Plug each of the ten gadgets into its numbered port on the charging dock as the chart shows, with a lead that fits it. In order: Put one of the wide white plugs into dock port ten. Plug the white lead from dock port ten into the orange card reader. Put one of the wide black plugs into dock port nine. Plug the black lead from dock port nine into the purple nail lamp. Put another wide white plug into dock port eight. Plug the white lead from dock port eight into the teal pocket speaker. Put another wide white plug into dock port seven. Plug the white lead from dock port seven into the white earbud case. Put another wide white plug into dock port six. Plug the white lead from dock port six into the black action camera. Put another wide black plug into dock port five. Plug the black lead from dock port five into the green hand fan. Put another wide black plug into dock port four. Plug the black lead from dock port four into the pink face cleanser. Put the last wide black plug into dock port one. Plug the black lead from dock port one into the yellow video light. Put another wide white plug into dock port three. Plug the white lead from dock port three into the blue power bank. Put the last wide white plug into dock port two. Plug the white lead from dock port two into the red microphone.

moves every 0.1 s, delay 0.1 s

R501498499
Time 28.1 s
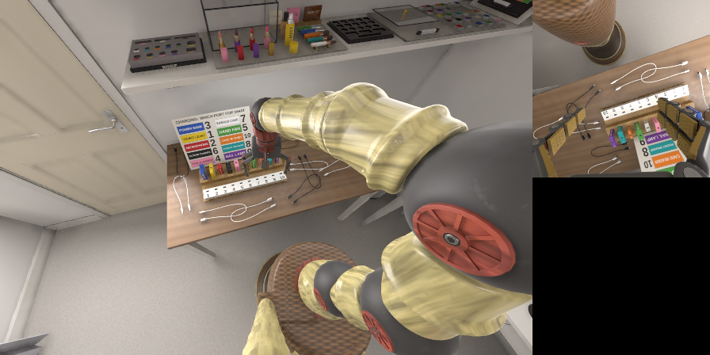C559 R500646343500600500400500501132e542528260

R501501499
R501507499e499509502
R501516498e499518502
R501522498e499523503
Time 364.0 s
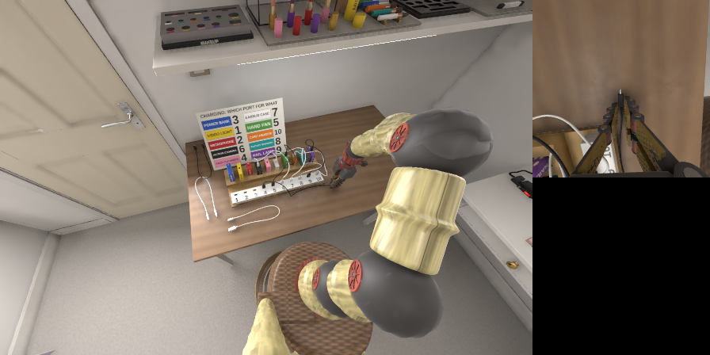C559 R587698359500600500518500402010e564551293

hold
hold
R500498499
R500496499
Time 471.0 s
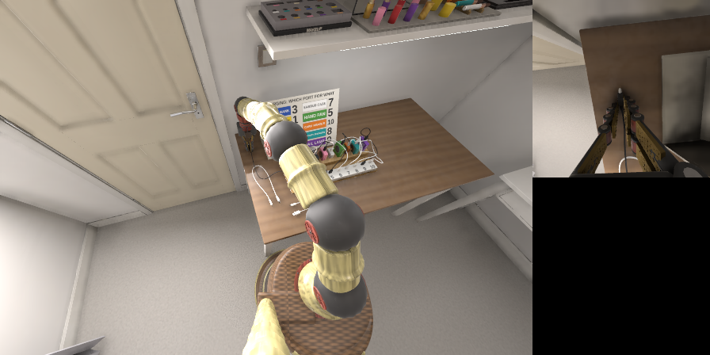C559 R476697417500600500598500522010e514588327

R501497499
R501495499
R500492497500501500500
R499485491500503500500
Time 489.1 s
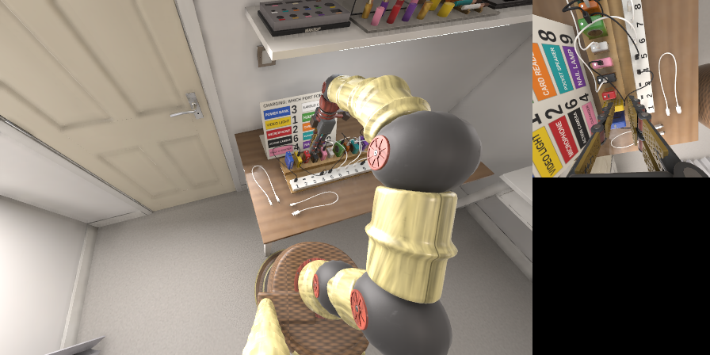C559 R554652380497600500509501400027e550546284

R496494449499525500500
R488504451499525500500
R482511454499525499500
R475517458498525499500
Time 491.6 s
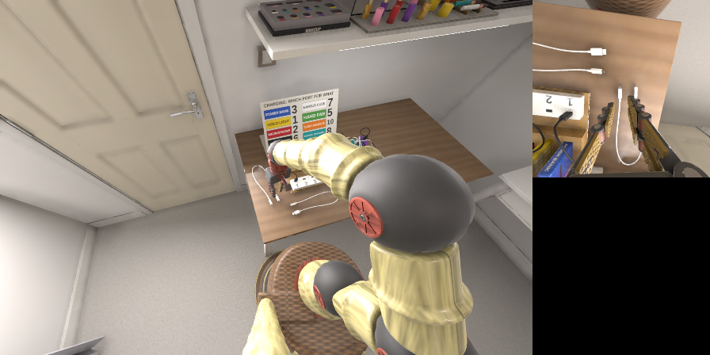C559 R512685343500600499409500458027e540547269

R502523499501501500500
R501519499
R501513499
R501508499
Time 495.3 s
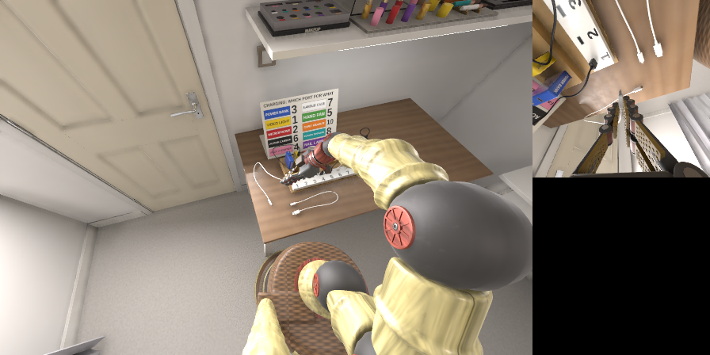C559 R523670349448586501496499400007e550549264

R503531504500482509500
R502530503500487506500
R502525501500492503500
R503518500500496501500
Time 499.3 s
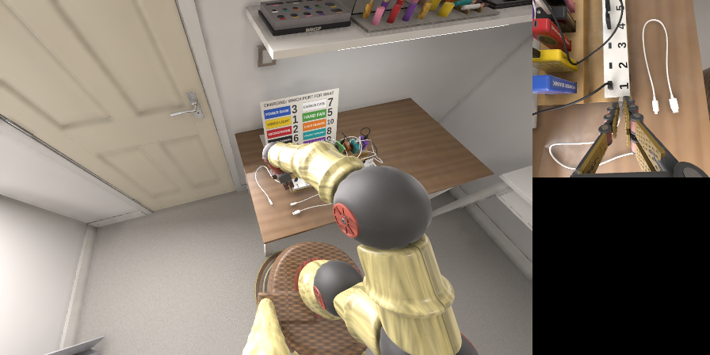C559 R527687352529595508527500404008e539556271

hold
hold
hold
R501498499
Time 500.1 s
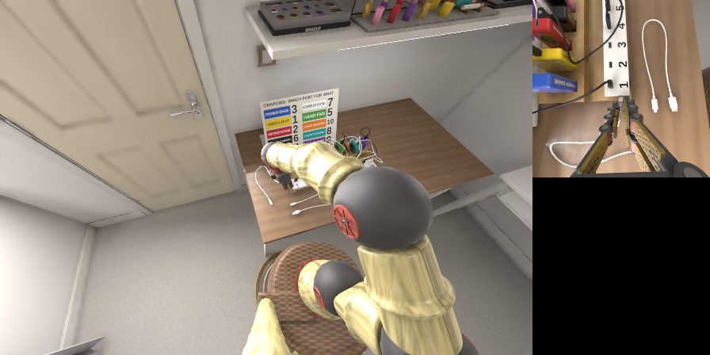C559 R526686352529595508527500404007e538555270

R495489497500500501500
R498491498
R500494499
hold
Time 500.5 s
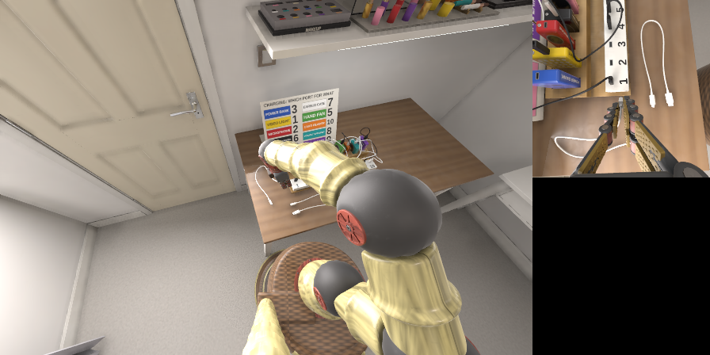C559 R524682351528596508527500404007e539554269

hold
R501491499
R501481499
R502466500
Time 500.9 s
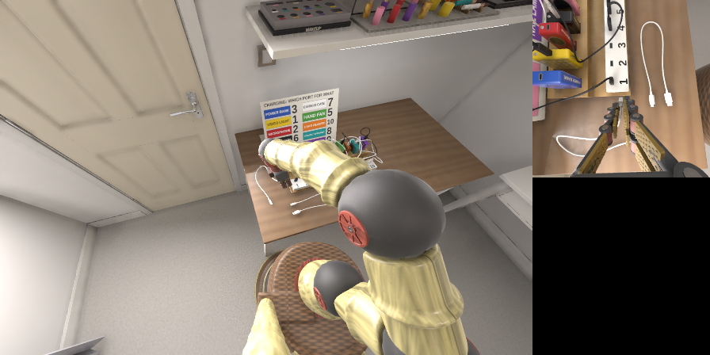C559 R524680351528596508527500404007e539553268

R505454501499500501500
R512447504498500504500
R520449508498501506500
R531464513497501508500
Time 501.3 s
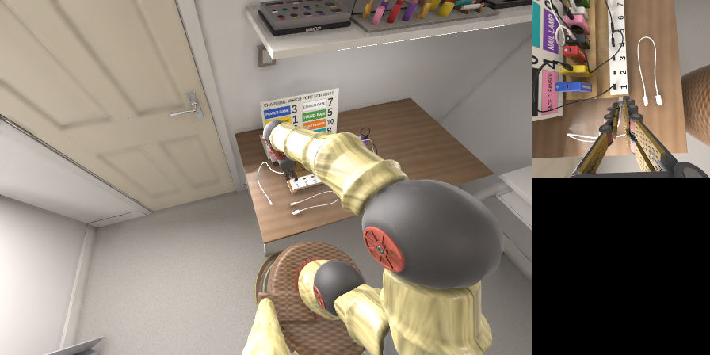C559 R527661352524597507528500404007e543548261

R539481516497501509500
R544502518497501510500
R544517518497501510500
R539525516498501509500
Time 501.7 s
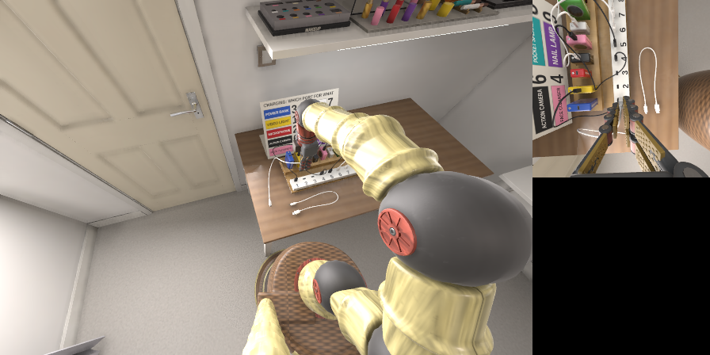C559 R543657360509600502526500404007e546545262

R533527513499500508500
R523524508499500506500
R515521504499500504500
R507515503500500502500
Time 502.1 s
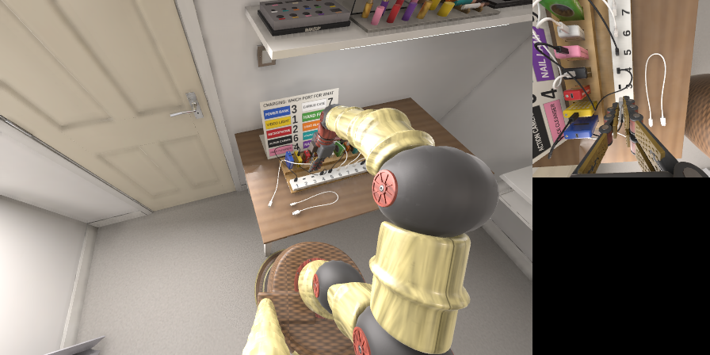C559 R555668365498600499526499403007e550548273

R502511501
R500506499
R500503498
R500500499
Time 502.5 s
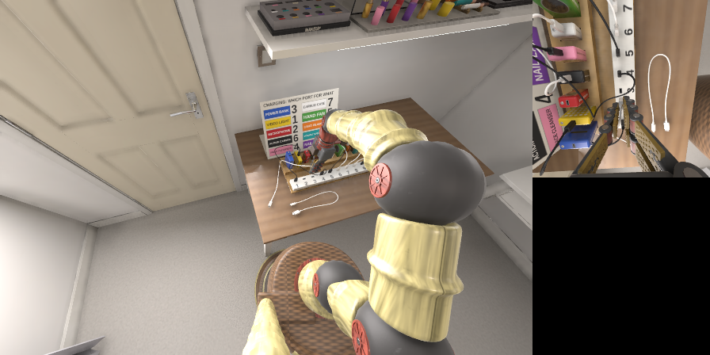C559 R556673365497600499526500403007e551550276

R501499499500500501500
hold
hold
hold
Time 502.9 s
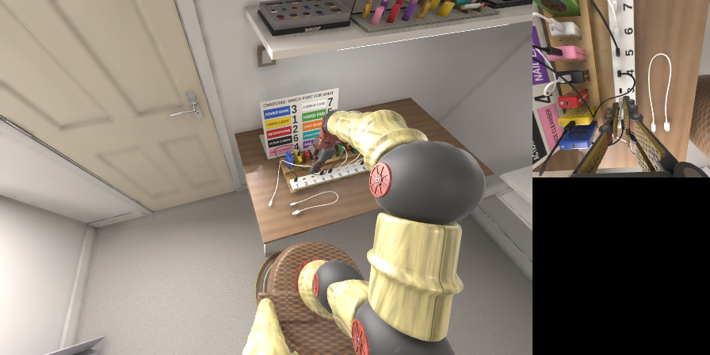C559 R556673365496600499526500403007e551550276

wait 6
R504501500
R507504501
R509507502
R509508502
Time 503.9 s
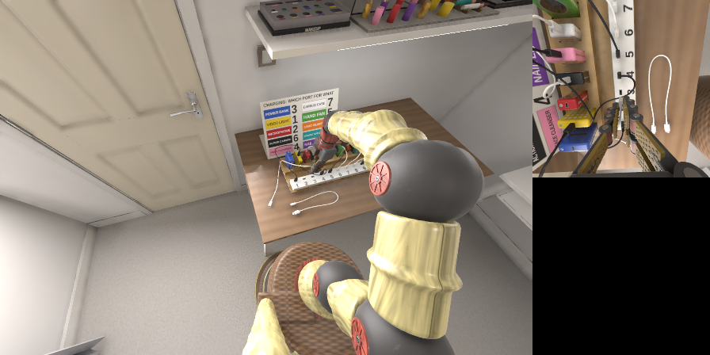C559 R558674366496600499526500403007e551551278

R507510501
R505511500
R503511500
R501509499
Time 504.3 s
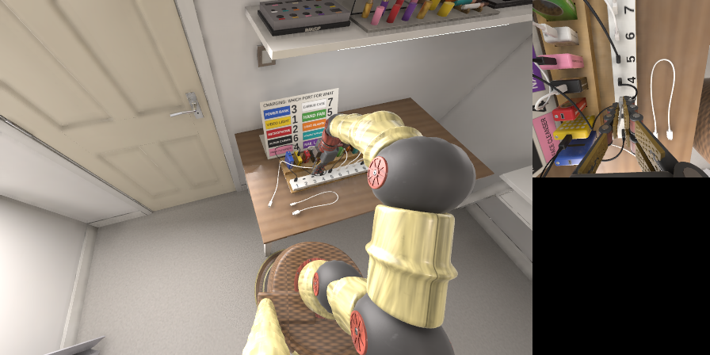C559 R560679367496600499526500403007e552552280

hold
R499500498
R498498498
R497499498
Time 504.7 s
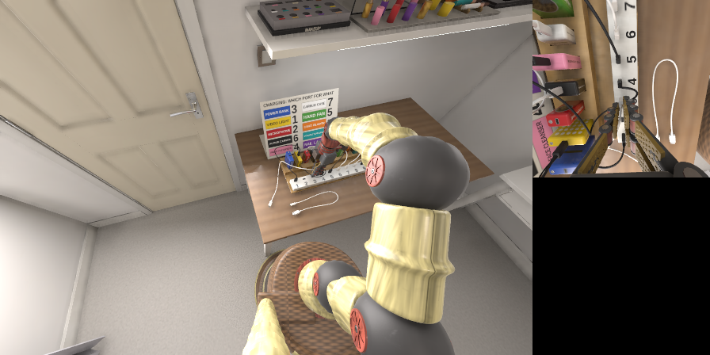C559 R560682367496600499526500403007e552553281

R497499499
R498499499
Re499509495
R500498498
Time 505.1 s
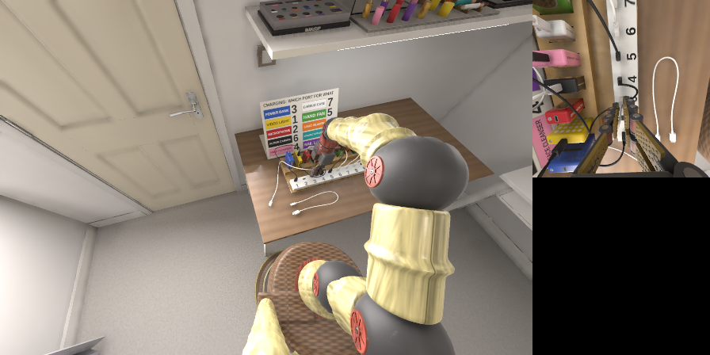C559 R559682366496600499526500403007e552553281

hold
R499500499
R499501500
R499502499
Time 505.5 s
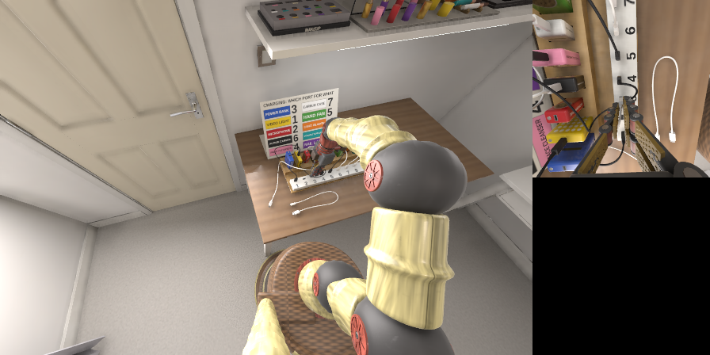C559 R559682366496600499526500403007e552554281

R500504499
R500506499
R501509499
R501511499
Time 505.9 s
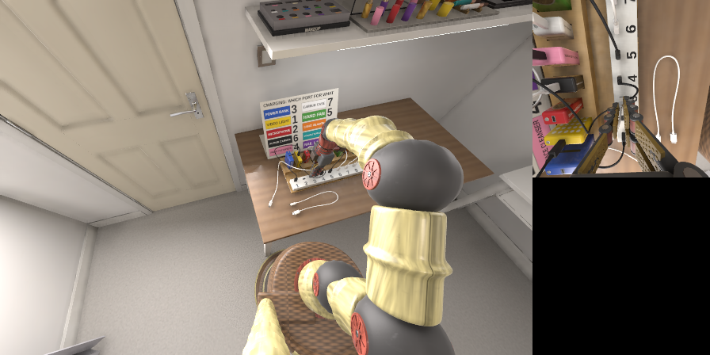C559 R559683367496600499526500403007e552555282

R501510499
hold
hold
hold
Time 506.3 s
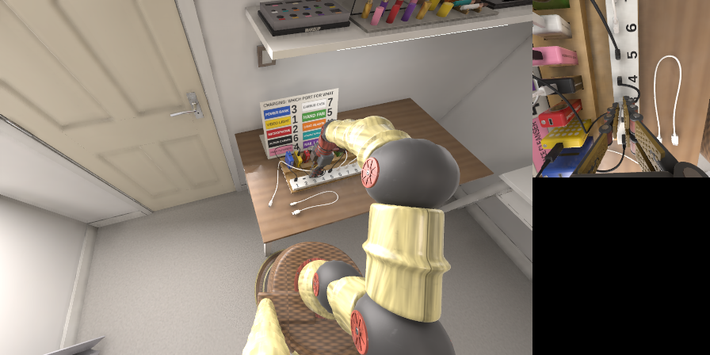C559 R559685367496600499526500403007e552555283

R500504499
R500502499
R500499499
R500498499
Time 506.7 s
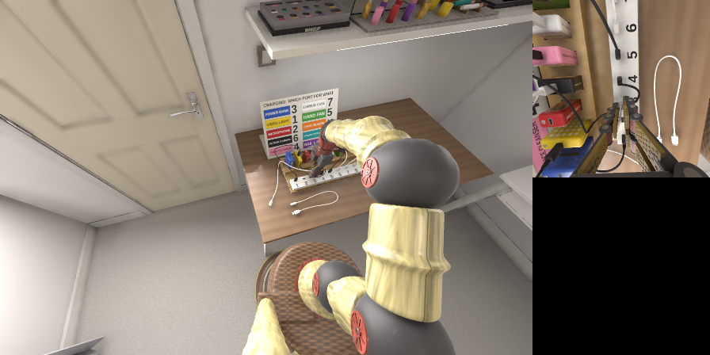C559 R559684367497600498526499403007e552555283

R500497499
hold
hold
hold
R500498499500500501519
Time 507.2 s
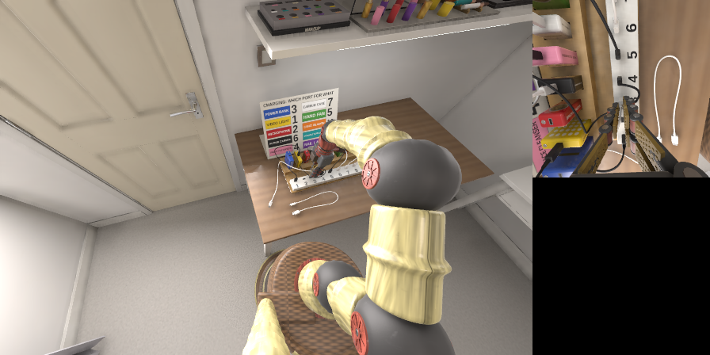C559 R559684366496600499526500403007e552555282

R500499499
Re499506498
hold
hold
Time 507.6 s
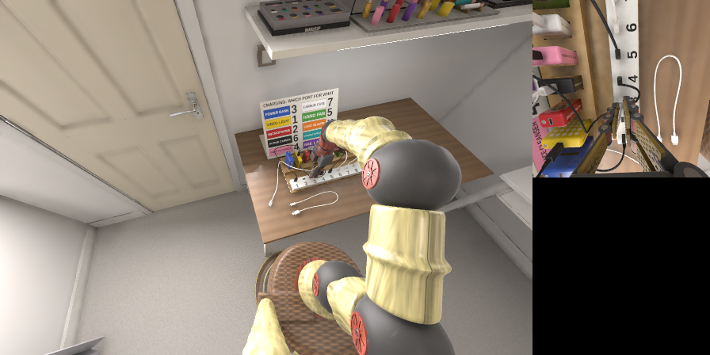C559 R558684366496600499526500403012e552556282

hold
R502498499
R504496500
R507493501
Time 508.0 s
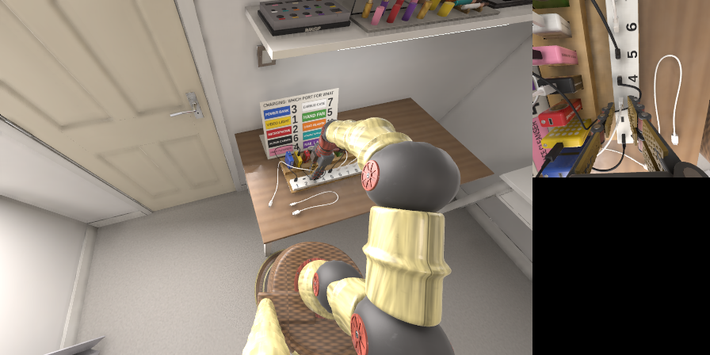C559 R559684366495600499526500403026e552556281

R510487502
R511483502
R509484501
R505488500
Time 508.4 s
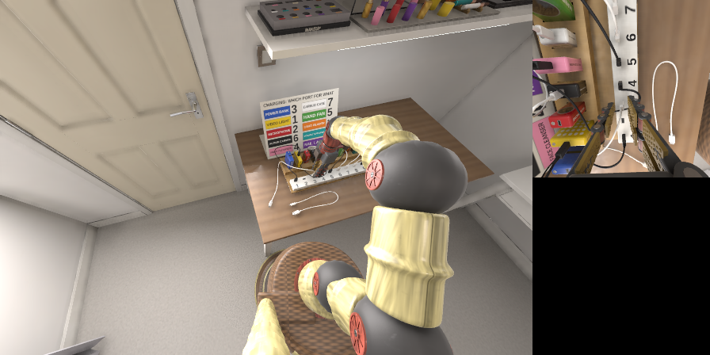C559 R562680367495600499526500403026e553555280

R502492500
hold
hold
hold
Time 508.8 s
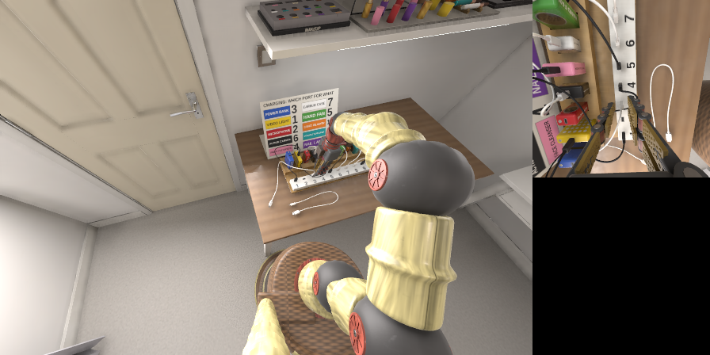C559 R563677368495600499526500403027e553554280

R501492499
R501484499
R500469499501501500500
R499458498500502500500
R498450498500506499500
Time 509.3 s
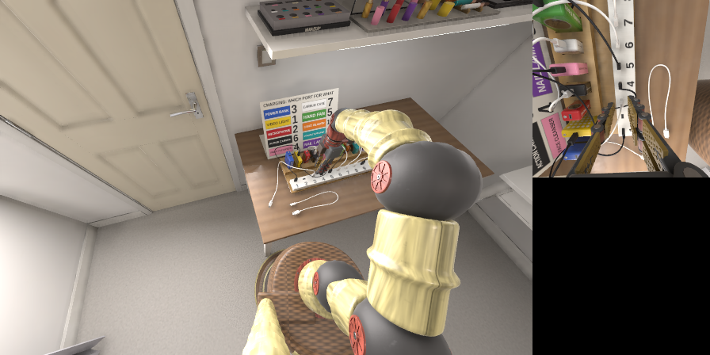C559 R563671367495600499525500403026e553551277

R496452497500511499500
R493460496500520499500
R489471494500527499500
R485483492499531499500
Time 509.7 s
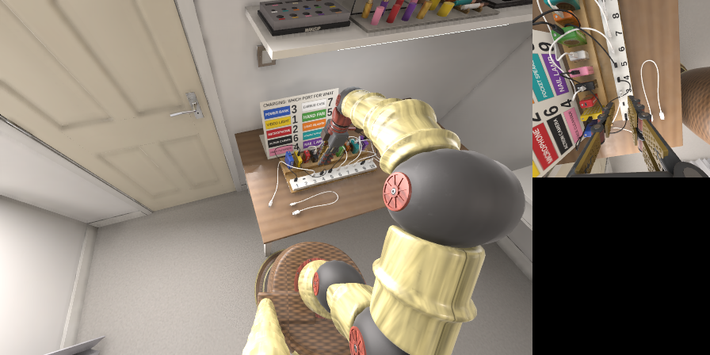C559 R561652366497600500509501400026e551546269

R482493489499533499500
R479501487499534499500
R477505485500534499500
R473509483500533499500
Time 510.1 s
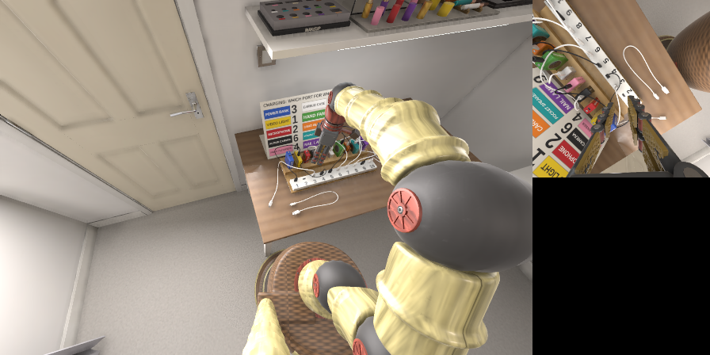C559 R554648363499600501462500408026e549544264

R471512482500532500500
R469514481499530500500
R467516481499530501500
R466516480500529501500
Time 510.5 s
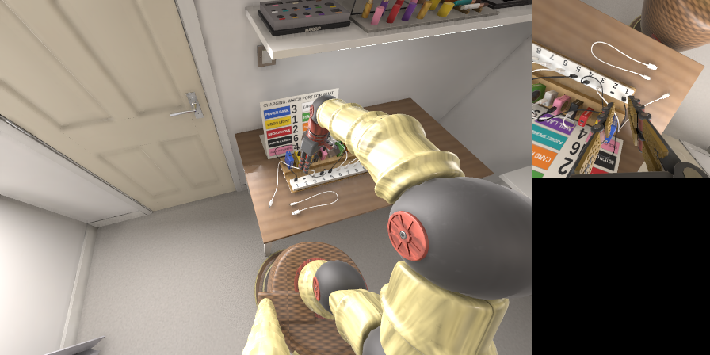C559 R541653356501600500424501435026e547544259

R466517479500529501500
R466518478500529501500
R466519479500529501500
R466518480500528501500
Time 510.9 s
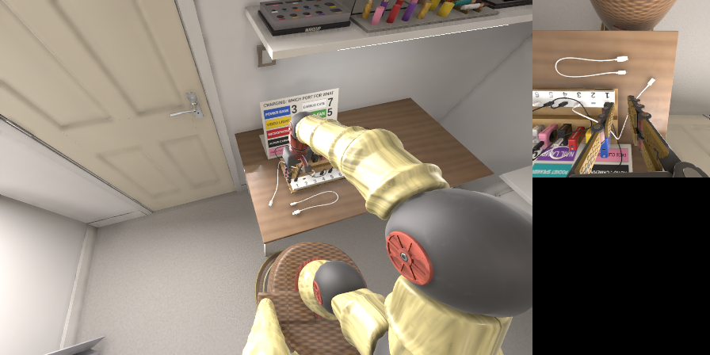C559 R526661347501600500404501472026e546545256

R468518481500528501500
R472518483500528501500
R476517485500527501500
R482516489500521501500
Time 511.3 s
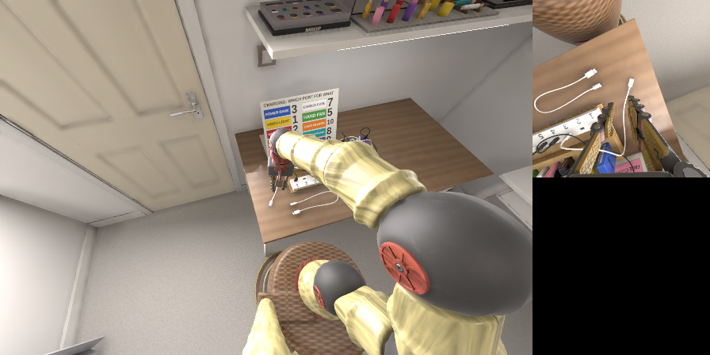C559 R513670340501600500401501514026e545546257

R489514492500515501500
R494510495500508501500
R498505497500503501500
hold
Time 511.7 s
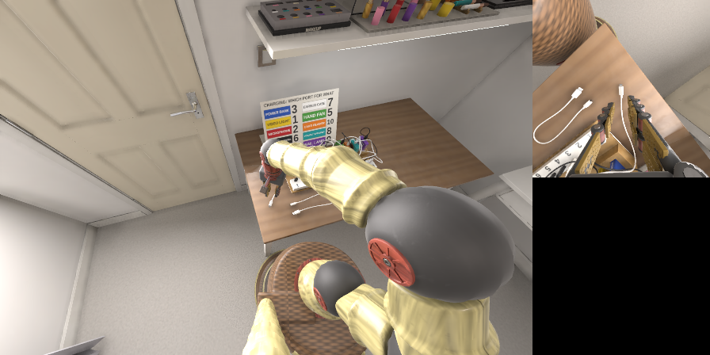C559 R507676336501600500407501537026e543547259

R501499499
hold
hold
R501503499
R502508500
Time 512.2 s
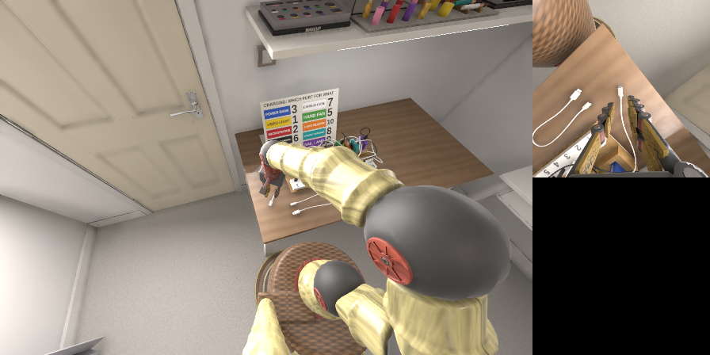C559 R506677336500600500407501537026e543547259

R502516500
R502522500
R502526499
R502526499
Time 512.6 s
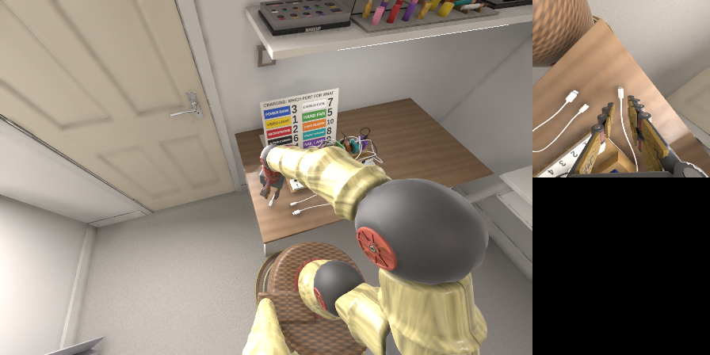C559 R507684337501600499407501537026e541549263

R501523499
R501518499
R501513499
R501508498
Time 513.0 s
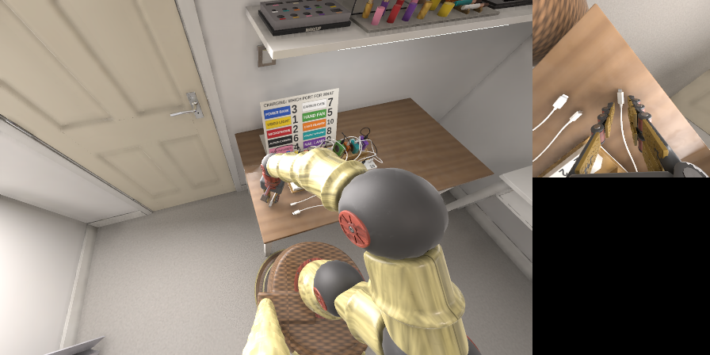C559 R507694336501600499407501537026e538553268

R501504499
R501502499
Re504513490
Re505513490
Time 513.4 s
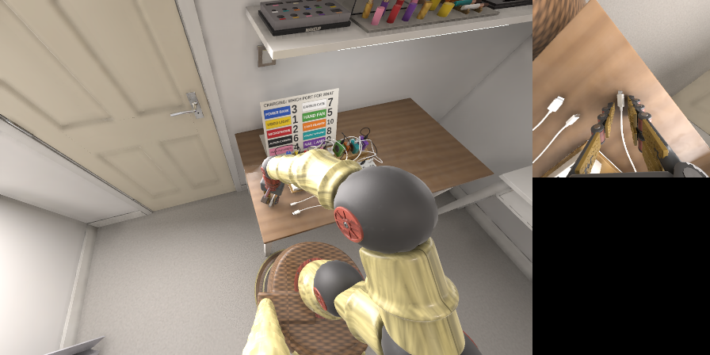C559 R507697337500600500407500537026e538554270

hold
Re501506496
R501501499500500500500
hold
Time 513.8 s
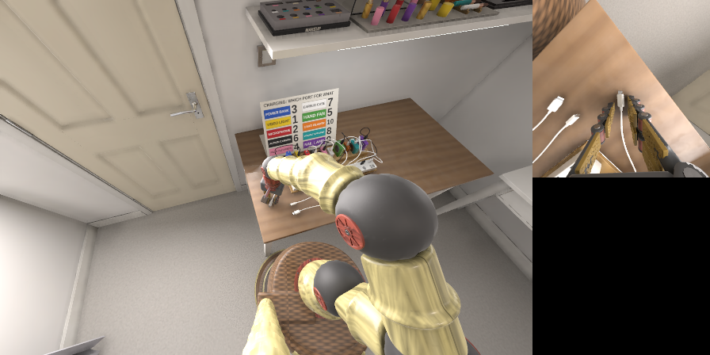C559 R507697337500600500407500537026e539556268

R501500499501500501495
R502498498503500507500
R503496498505500513500
R504496497506500516500
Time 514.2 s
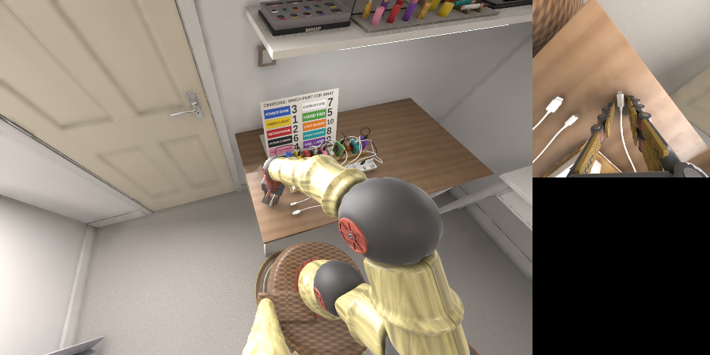C559 R507697336496600502407496537027e540556266

R504496498506500516500
R503496499505500513500
R502497499504500510500
Re504508487
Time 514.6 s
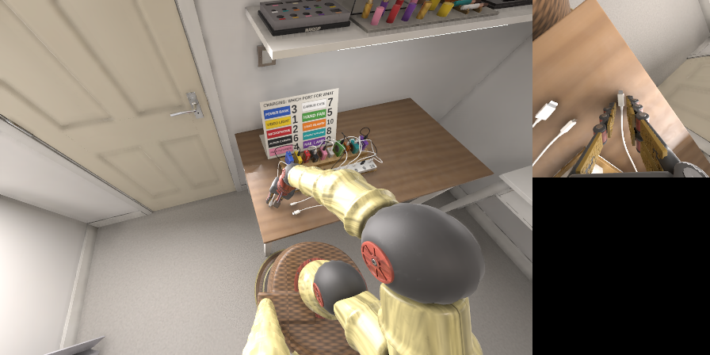C559 R508696336474596510411473535021e546557257

R501498499
hold
R501498500501501500479
hold
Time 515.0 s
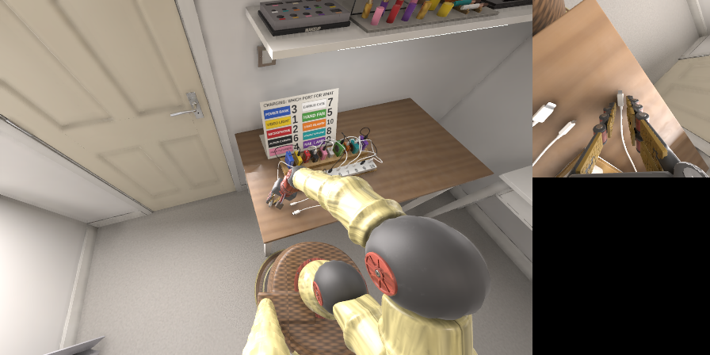C559 R508695336470595511412468535021e547558254

R501498499500500500500
hold
hold
hold
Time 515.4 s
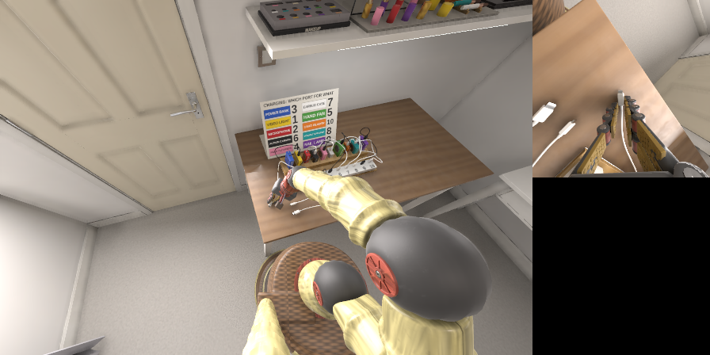C559 R508695336470595512412468535012e547558254

hold
hold
hold
hold
